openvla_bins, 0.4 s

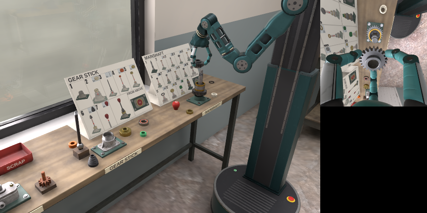R 208 -245 1538, -2 88 47, 38 44 -81, 63, tips 0 -41 152, 34 20 152, -35 20 152. Base. Camera 739, 2 -89 -46

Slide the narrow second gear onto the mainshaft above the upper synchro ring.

126 137 124 127 125 126 83 128 128 128 127 128 128 128 129 128 128 128 128
